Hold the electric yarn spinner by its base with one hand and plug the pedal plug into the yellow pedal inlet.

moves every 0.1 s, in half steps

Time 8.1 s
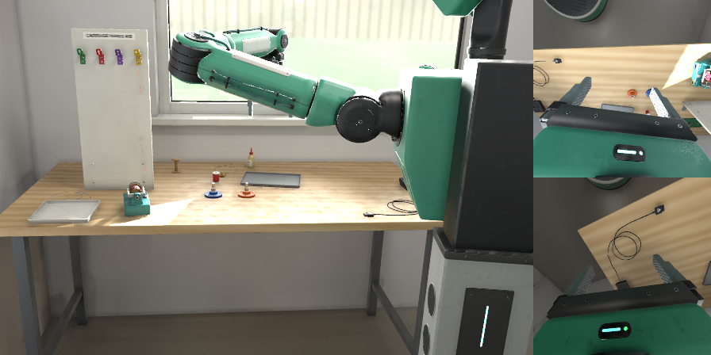C517 R627596646500600499401500512110e709553608 L505572621500600500401501512110e459524540

R502498498500500500495 L503498496
R500500498500508500500 L502500498
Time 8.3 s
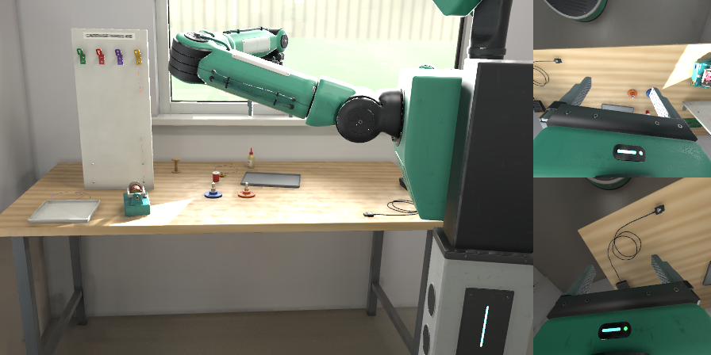C517 R627596646500600499401500512105e709553608 L505572621501600500401501512110e459524540

R497504495500518500496 L502504498502500500500
R491510492500536500500 L504512501504500501500
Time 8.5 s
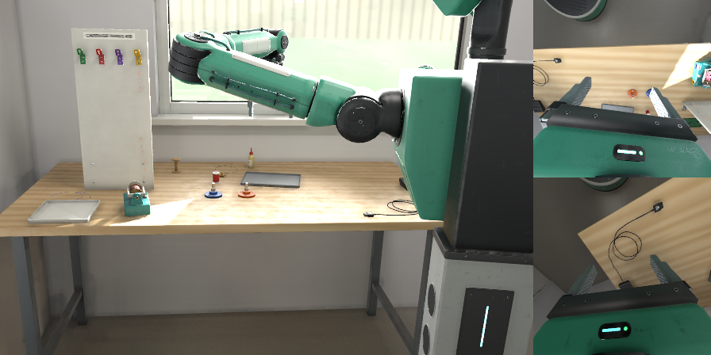C517 R626596646500600499402501521101e709553608 L505573621500600500401500512110e459524540

R483516491502556500495 L504520503506502499500
R479522490502576502500 L506528503508502499500
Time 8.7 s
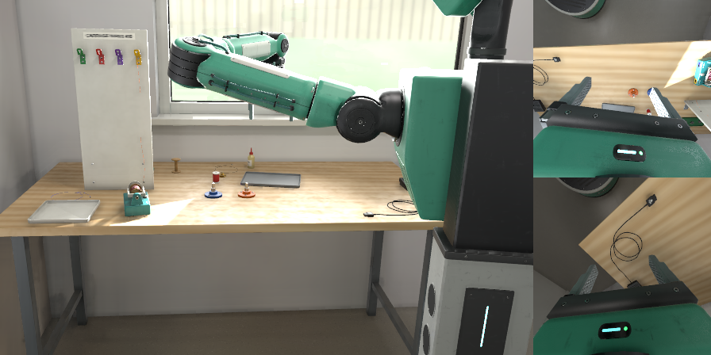C517 R624598645500600499407501538096e708554608 L505575622501600502401500513110e458526540

R478526488500590502496 L507534505508500499500
R476528488500596502500 L509536506508502499500
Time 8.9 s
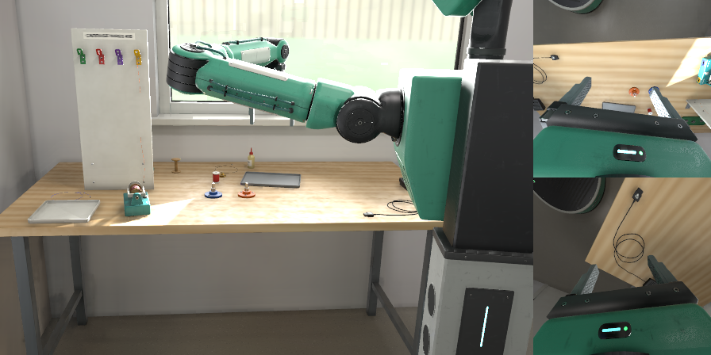C517 R621602644500600499432500573092e706556609 L506580623501600506401500513110e457530540

R473528489502598500495 L507538505509502497500
R474528487500598500500 L507536505511502498500
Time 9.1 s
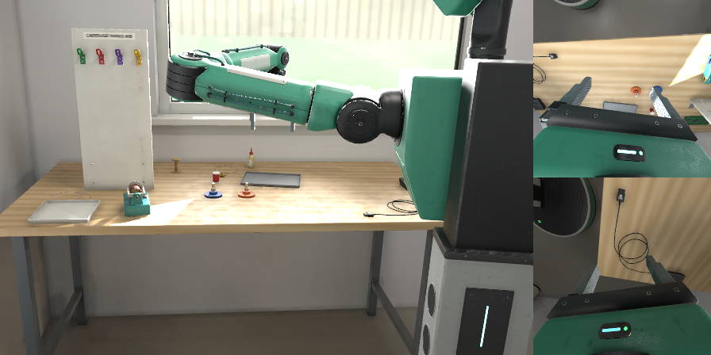C517 R618605643500600500462500593087e704558609 L507584624502600509401501514110e456535540

R474528487500600502496 L507536505510502500500
R476528488502600502500 L507536505510500500500
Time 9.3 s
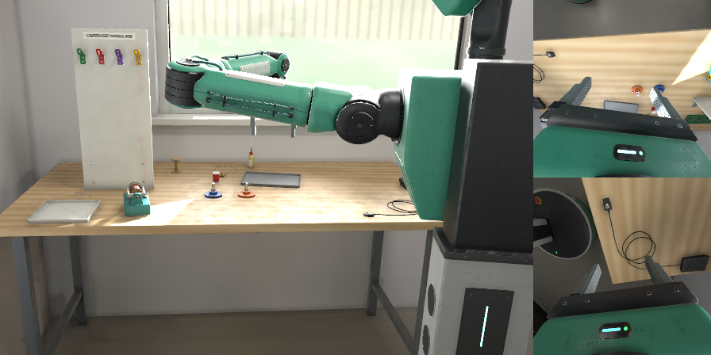C517 R615608642499600500499500600083e702560609 L508588625502599513401500515110e456538540

R476528488502600500495 L507534505510500500500
R476528488500600500500 L507534505510502500500
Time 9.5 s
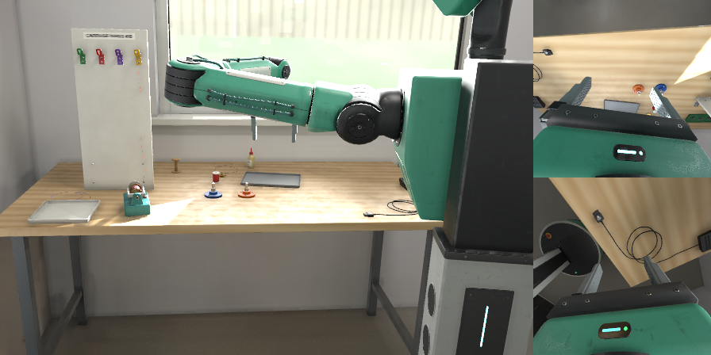C517 R612612641500600500536500593078e700563610 L508592626503599517401500515110e456537539

R474528487500598502495 L507536505509502497500
R474528487500598502500 L507536507509502497500
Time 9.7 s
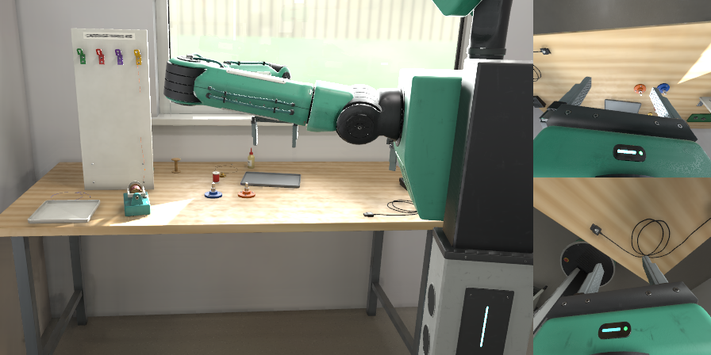C517 R609615640500600500567500574073e697565610 L509597627504598519401501515110e456536538

R474528487500600502496 L507536507510502500500
R476528488500600500500 L507536505510502500500
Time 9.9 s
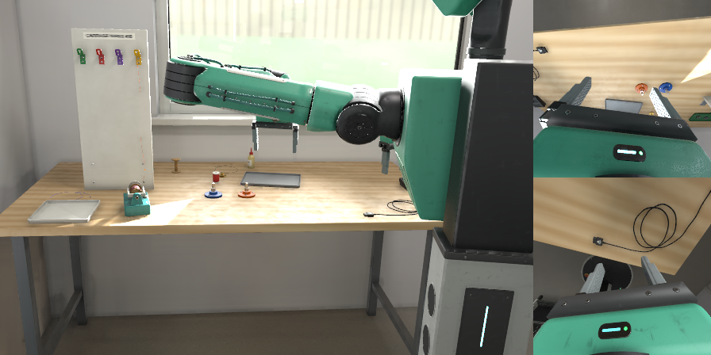C517 R606618638500600500590500544069e695568610 L510601628504597523401500516110e456536538

R476528488502598500495 L509534506511502498500
R474528487502598500500 L511532506511502498500
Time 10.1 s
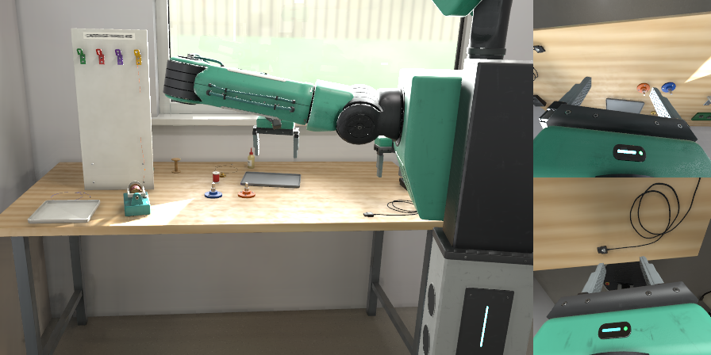C517 R603622637500600500600500508064e692571610 L510605629505596527401500517110e456536538

R473526489500598502496 L513530506510502500500
R474528487500600502500 L519528505508500499500
